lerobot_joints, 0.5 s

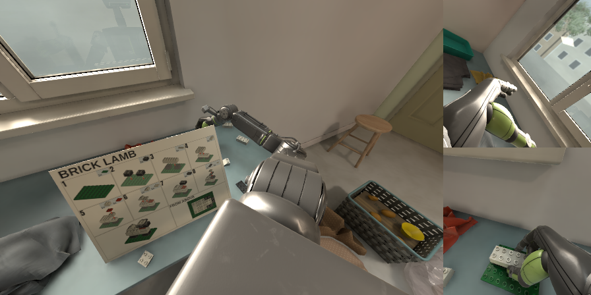R joints -5 58 20 89 73 -55 28, 476 -517 796, 28 48 -83, 86 -51 -1, 14, tips 15 27 124, 16 67 125, 6 44 63, -10 42 56, -22 42 51. L joints 29 31 2 134 32 -71 100, 510 202 1087, 62 -77 -12, -78 -63 -2, 96, tips 15 12 123, 21 -106 124, 4 -106 125, -13 -107 122, -28 -104 102. Torso joints 311. Head -59 44. Camera 63 -72 1284, 37 -61 -70, -86 -52 0
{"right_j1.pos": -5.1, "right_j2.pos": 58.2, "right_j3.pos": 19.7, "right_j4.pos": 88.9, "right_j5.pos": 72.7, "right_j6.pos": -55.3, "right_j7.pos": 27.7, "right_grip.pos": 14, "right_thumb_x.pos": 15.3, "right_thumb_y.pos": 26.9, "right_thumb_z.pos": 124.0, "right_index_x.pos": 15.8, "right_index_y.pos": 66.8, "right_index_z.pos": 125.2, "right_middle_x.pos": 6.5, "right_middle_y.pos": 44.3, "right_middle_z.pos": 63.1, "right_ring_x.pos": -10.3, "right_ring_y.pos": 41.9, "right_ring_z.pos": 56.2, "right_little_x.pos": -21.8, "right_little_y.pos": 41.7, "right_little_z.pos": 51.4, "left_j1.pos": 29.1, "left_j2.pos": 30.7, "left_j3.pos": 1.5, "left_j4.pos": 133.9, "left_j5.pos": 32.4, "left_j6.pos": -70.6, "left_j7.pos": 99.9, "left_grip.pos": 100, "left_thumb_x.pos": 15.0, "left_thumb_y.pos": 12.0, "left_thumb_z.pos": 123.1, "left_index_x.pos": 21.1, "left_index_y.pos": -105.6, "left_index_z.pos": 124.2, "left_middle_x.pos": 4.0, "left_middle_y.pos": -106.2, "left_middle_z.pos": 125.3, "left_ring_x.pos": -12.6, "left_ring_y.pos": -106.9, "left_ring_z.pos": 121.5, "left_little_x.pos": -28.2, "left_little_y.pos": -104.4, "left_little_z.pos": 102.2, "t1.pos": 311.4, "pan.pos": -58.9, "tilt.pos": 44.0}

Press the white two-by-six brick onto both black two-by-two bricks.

{"right_j1.pos": -5.7, "right_j2.pos": 57.9, "right_j3.pos": 20.1, "right_j4.pos": 89.4, "right_j5.pos": 72.4, "right_j6.pos": -55.1, "right_j7.pos": 27.8, "right_grip.pos": 0, "right_thumb_x.pos": 19.2, "right_thumb_y.pos": 60.4, "right_thumb_z.pos": 110.1, "right_index_x.pos": 21.0, "right_index_y.pos": 33.5, "right_index_z.pos": 110.2, "right_middle_x.pos": 6.5, "right_middle_y.pos": 44.3, "right_middle_z.pos": 63.0, "right_ring_x.pos": -10.1, "right_ring_y.pos": 41.7, "right_ring_z.pos": 56.4, "right_little_x.pos": -21.3, "right_little_y.pos": 41.5, "right_little_z.pos": 51.5, "left_j1.pos": 29.1, "left_j2.pos": 30.7, "left_j3.pos": 1.5, "left_j4.pos": 133.9, "left_j5.pos": 32.4, "left_j6.pos": -70.6, "left_j7.pos": 99.9, "left_grip.pos": 100, "left_thumb_x.pos": 15.0, "left_thumb_y.pos": 11.9, "left_thumb_z.pos": 123.1, "left_index_x.pos": 21.1, "left_index_y.pos": -105.6, "left_index_z.pos": 124.2, "left_middle_x.pos": 4.0, "left_middle_y.pos": -106.2, "left_middle_z.pos": 125.3, "left_ring_x.pos": -12.6, "left_ring_y.pos": -106.9, "left_ring_z.pos": 121.5, "left_little_x.pos": -28.2, "left_little_y.pos": -104.4, "left_little_z.pos": 102.2, "t1.pos": 311.4, "pan.pos": -58.9, "tilt.pos": 44.0}
